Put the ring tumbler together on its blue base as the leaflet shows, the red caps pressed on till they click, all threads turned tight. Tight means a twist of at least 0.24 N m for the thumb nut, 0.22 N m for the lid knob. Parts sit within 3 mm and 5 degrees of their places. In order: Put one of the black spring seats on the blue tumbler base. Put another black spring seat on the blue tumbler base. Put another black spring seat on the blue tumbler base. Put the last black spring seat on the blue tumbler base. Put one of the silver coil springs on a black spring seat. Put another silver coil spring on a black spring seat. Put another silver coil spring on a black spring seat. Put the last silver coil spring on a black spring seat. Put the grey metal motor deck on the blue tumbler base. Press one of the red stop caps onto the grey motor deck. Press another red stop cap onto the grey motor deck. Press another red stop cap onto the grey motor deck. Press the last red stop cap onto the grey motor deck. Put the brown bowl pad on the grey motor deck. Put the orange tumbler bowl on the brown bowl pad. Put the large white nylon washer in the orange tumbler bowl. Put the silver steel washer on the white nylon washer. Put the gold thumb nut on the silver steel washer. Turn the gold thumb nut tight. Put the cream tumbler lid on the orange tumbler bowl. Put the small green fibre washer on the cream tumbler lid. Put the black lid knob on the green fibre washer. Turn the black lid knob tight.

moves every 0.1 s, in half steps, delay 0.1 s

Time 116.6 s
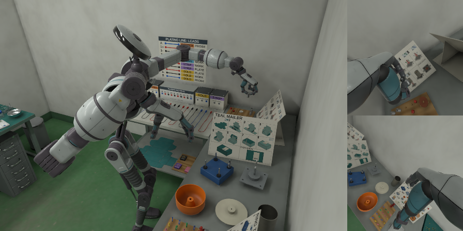C531 R493636449500600500599500489119t521486652i530630654m506630655e379651439 L634702668503600500410503544004t524461633i527427635m509445579e516639745

L447494397e517492485
L446496399e518492483
L447492397e524490477
L446494396498502499500e526490474
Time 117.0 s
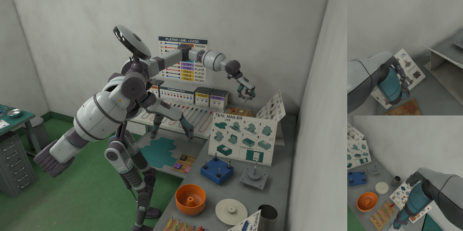C531 R493636449500600500599500489119t521486652i530630654m506630655e379652439 L625701650503600499410503544004t524461633i527427635m509445579e519638743

L446496396e532494468
L447490397e532490466
L446494399e536492459
L447492397e538492456
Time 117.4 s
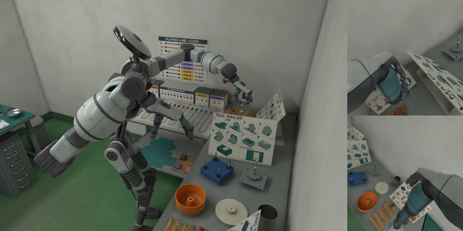C531 R493636449500600500599500489119t521486652i530630654m506630655e379651439 L613700626504600499411504545004t524461633i527427635m509445579e527636735

L446496399500500500500e541492450
L444498398498500499500e543492444
L447492397e543490440
L447492397e545492434
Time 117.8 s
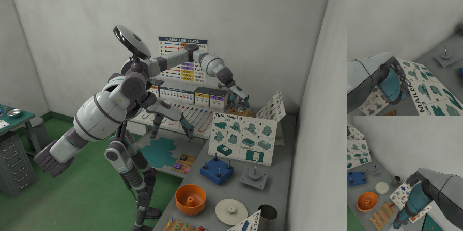C531 R493636449500600500599500489119t521486652i530630654m506630655e379651439 L602698605504600498411505545004t524461633i527427635m509445579e535634724

L446494396e546492428
L447494397e544492424
L447494397e543492418
L447492397499500497500e541490414
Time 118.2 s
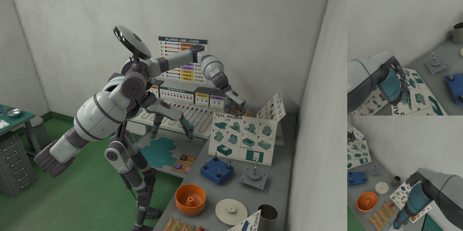C531 R493636449500600500599500489119t521486652i530630654m506630655e379651439 L591697584504600498411504545004t524461633i527427635m509445579e545632708

L444494398e539490409
L446494399e536492404
L447494397e532492402
L447496397498500499500e528494397
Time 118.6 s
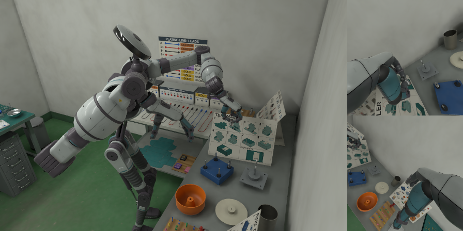C531 R493636449500600500599500489119t521486652i530630654m506630655e379651439 L580696562505600498411506544004t524461633i527427635m509445579e552631689

L446508399e525500395
L446518399t502495499e521508393
L449536405e518520395
L455556414499500497500e512534403
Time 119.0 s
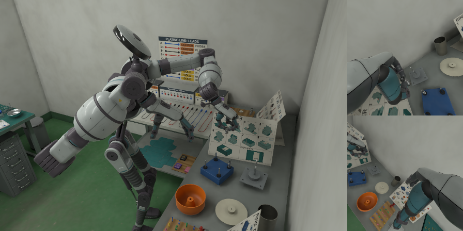C531 R493636449500600500599500489119t521486652i530630654m506630655e379652439 L569698541505600497411506544004t524461633i527427635m509445579e557632667

L463576429e508546417
L471592446e504556434
L479608465e504568453
L490610479e502568471
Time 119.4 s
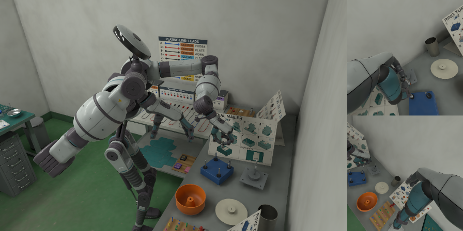C531 R493636449500600500599500489119t521486652i530630654m506630655e379651439 L562714528506600498411507544004t525461633i527427635m509445579e558643652

L497602491e499564483
L498590496e497558491
L500574500e497546498
L499560502498500499500e497536498
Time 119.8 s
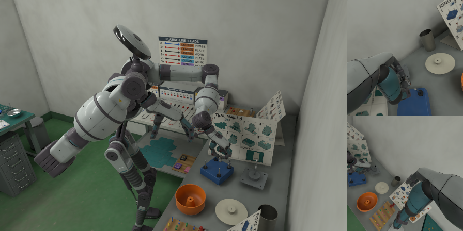C531 R493636449500600500599500489119t521486652i530630654m506630655e379651439 L561734526507600498411507544004t525461633i527427635m509445579e558654649

L499538502
L500518500
L500504500
hold
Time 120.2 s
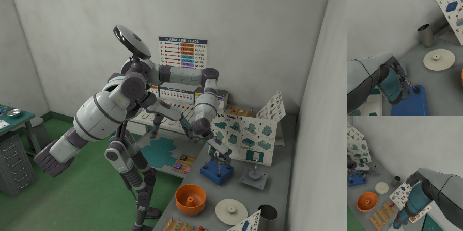C531 R493636449500600500599500489119t521486652i530630654m506630655e379651439 L561741526507600497411508544004t525461633i527427635m509445579e557658649

hold
hold
L500506500497500501500
L502514501494502501500
L501518503
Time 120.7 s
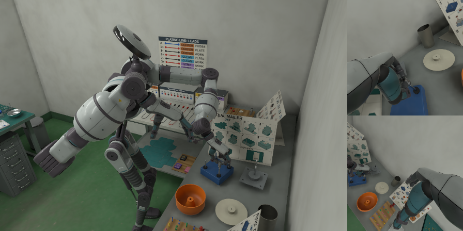C531 R493636449500600500599500489119t521486652i530630654m506630655e379651439 L561742526507600495411508545004t525461633i527427635m509445579e557659650

L501514503497500501500
L500512500
L500514500
L500524500e499510494
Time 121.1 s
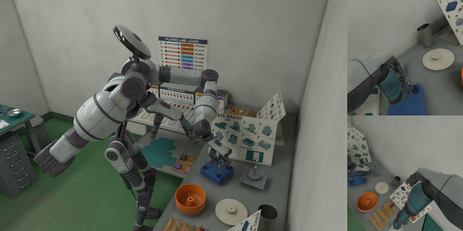C531 R493636449500600500599500489119t521486652i530630654m506630655e379651439 L561745526506600494411508544004t525461633i527427635m509445579e557662651

L500536500e497516493
L500548500e497528493
L500552500e494532494
L500546500
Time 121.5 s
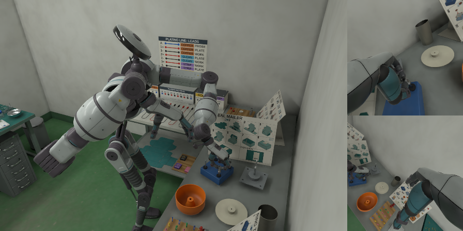C531 R493636449500600500599500489119t521486652i530630654m506630655e379652439 L561755526506600494411508544004t525461633i527427635m509445579e556667650

L501530498
L497520501
hold
hold
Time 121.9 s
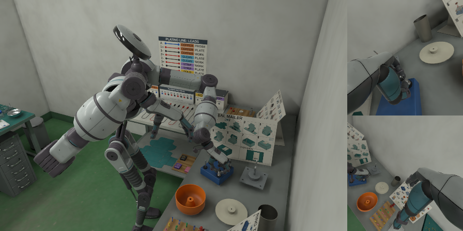C531 R493636449500600500599500489119t521486652i530630654m506630655e379651439 L561759526506600494411508544004t525461633i527427635m509445579e556670649

hold
Lt500497499i500502499
L500498500t500501500i500501500
L500496500i500499500
L500492500t500501500
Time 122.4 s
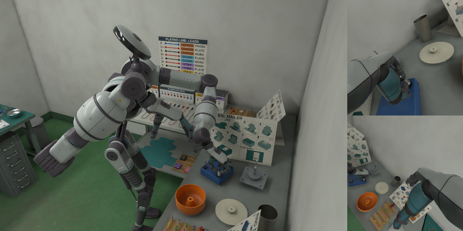C531 R493636449500600500599500489119t521486652i530630654m506630655e379652439 L561758526506600494411508544006t524462633i527427635m509445579e556670649

L500478500t500501500i500499500
L502460501i500499500e506472502
L502436501t500505500i499495500m500500501e508454505
L500416500t500505500i499492500m500501506e508444505
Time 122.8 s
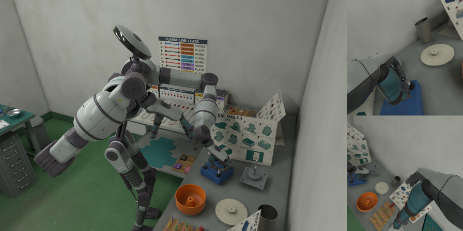C531 R493636449500600500599500489119t521486652i530630654m506630655e379652439 L561751526507600494411509544009t524464633i527424635m509445579e557664650

L500396500t500503500i499494500m500500507e509436508
L500388500t500499500m500500507e506432509
L502382501502498501500m500500507e505428510
L504380505502496501500m500501506e502424511
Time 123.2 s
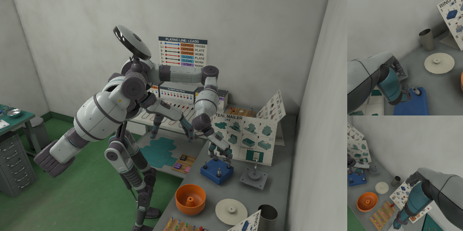C531 R493636449500600500599500489119t521486652i530630654m506630655e379651439 L561728526507600494411509544013t524466633i526418635m509445588e558651652

L508386517m500501505e500428522
L516388531502496501500e499430535
L528400553502494501500e497438557
L536418570501494503500e493450574
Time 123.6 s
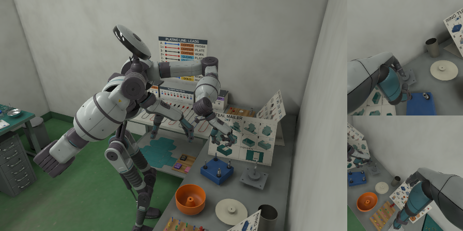C531 R493636449500600500599500489119t521486652i530630654m506630655e379651439 L563708530506600494409508542012t524465633i526418635m509446592e558640657

L547442590501494503500e488464592
L551464599502494501500e485478602
L553488606502494501500e481494604
L553502606502494501500e476502604
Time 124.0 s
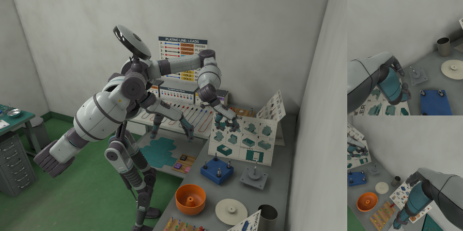C531 R493636450500600500599500489119t521486652i530630654m506630655e379652439 L574697551506600495408507537012t524465633i526418635m509446593e555632680

L553514606501494503500e473510601
L553516606502494501500e471510598
L553518606502494501500e468512594
L553514606502494501500e463510591
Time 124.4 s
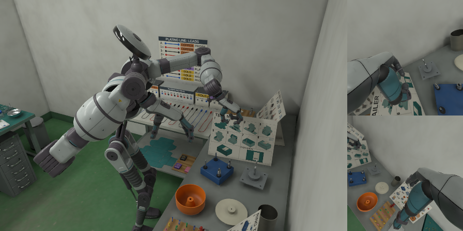C531 R493636449500600500599500489119t521486652i530630654m506630655e379652439 L583700571505600496406506534012t524465633i526418635m509446593e550634695

L554514604502494501500e461510587
L553514606502494501500e458510584
L553520606502494501500e456512579
L553514606500494500500e455508573
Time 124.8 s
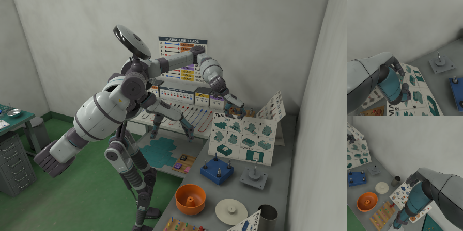C531 R493636449500600500599500489119t521486652i530630654m506630655e379652439 L596704595504600497405505530012t524465633i526418635m509446593e540636717

L554516604500494500500e455508571
L553518606502494501500e456512565
L553514606502494501500e456508557
L553516606502494501500e457508553
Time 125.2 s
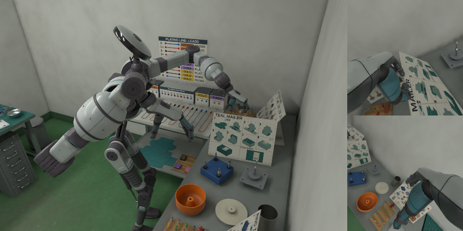C531 R493636449500600500599500489119t521486652i530630654m506630655e379652439 L607707617504600497404504526012t524465633i526418635m509446593e531638730

L553516606500494500500e458508547
L554516604500494500500e460510543
L554516604500494500500e462508540
L553518606502494501500e468508534
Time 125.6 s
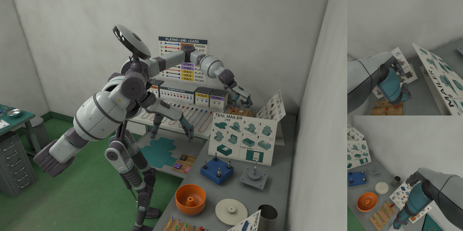C531 R493636449500600500599500489119t521486652i530630654m506630655e379651439 L617710638503600498403504522012t524465633i526418635m509446593e523640739

L553516606502494501500e471508531
L553516606500494500500e474508526
L553514606500494500500e477506521
L553516606500494500500e479506518
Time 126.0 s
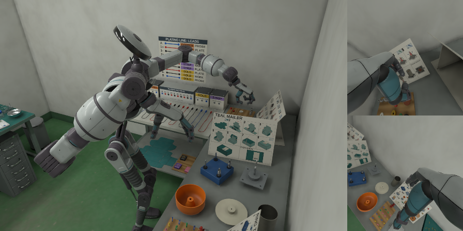C531 R493636449500600500599500489119t521486652i530630654m506630655e379652439 L628713660503600498402503518012t524465633i526418635m509446593e518641745

L553516606502494501500e485508512
L554516604500494500500e490508508
L554516604500494500500e494508506
L553518606502494501500e499510502
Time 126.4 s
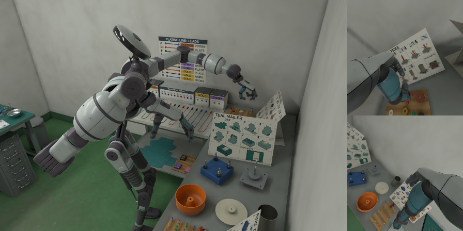C531 R493636449500600500599500489119t521486652i530630654m506630655e379651439 L639716682502600498401502514012t524465633i526418635m509446593e515643746

L553518606503494499500e504512498
L553522603501494498500e506512494
L551534602501494498500e511516490
L548546595502494501500
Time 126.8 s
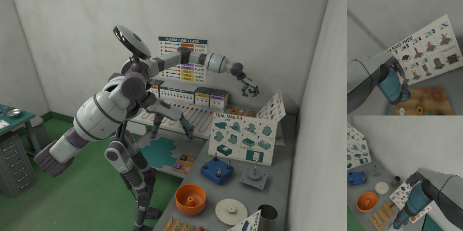C531 R493636449500600500599500489119t521486652i530630654m506630655e379651439 L650721703501600499401502510012t524465633i526418635m509446593e517646745

L545564586502494501500
L541578576501494498500
L532594561501494498500
L523602546503494499500e528546468
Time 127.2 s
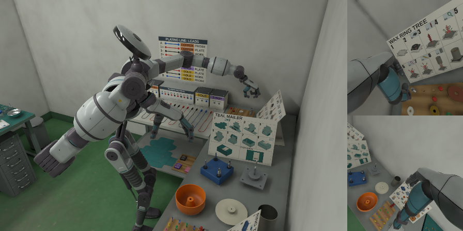C531 R493636449500600500599500489119t521486652i530630654m506630655e379652439 L658736720500600499400500506012t524465633i526418635m509446593e522654740

L516598527503494499500e525542469
L510586514e517538473
L504570505501496498500
L502552501
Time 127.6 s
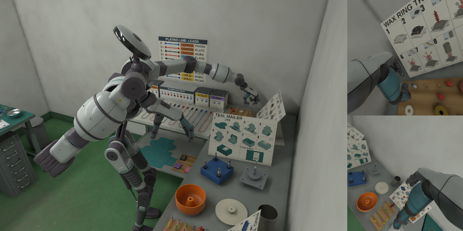C531 R493636449500600500599500489119t521486652i530630654m506630655e379652439 L660754724500600500400500503012t524465633i526418635m509446593e526662734

L500530500
hold
hold
hold
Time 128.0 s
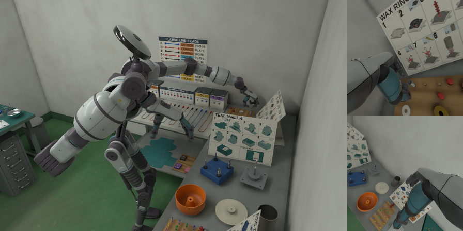C531 R493636450500600500599500489119t521486652i530630654m506630655e379652439 L660758724501600500400501503012t524465633i526418635m509446593e527664733

hold
L507510500
L514518500
L516526498
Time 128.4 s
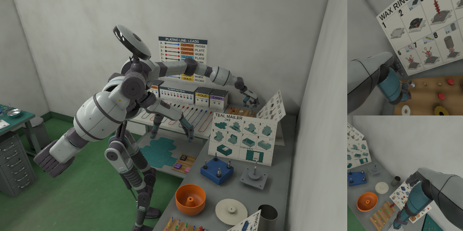C531 R493636449500600500599500489119t521486652i530630654m506630655e379652439 L661760724501600500400500503012t524465633i526418635m509446593e528666731

L511528498
L504532500
L500536500
L500534500
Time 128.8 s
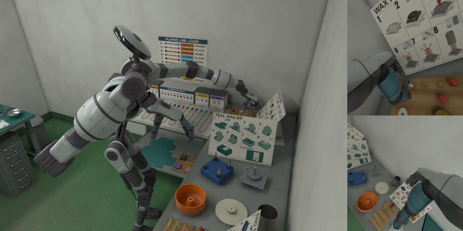C531 R493636449500600500599500489119t521486652i530630654m506630655e379652439 L663766724500600500400500503012t524465633i526418635m509446593e530671727

L500534500
L500528500
L501516498
L500506500
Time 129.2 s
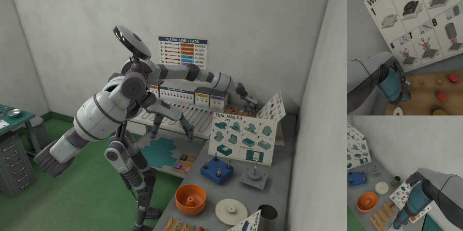C531 R493636449500600500599500489119t521486652i530630654m506630655e379652439 L663771724501600500400501503012t524465633i526418635m509446593e531674725

hold
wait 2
Lt500499500i500502500
Lt500496500i501505500
hold
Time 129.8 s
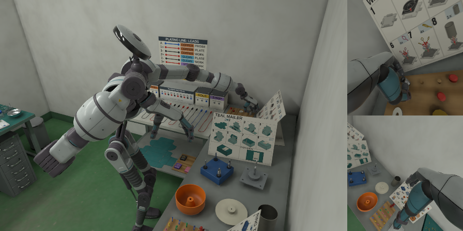C531 R493636449500600500599500489119t521486652i530630654m506630655e379652439 L663772724501600500400501503012t524465633i526419635m509446593e531674725

L500500500t500496500i501505500
Li501505500
Li500505500
Lt500502499i500501499
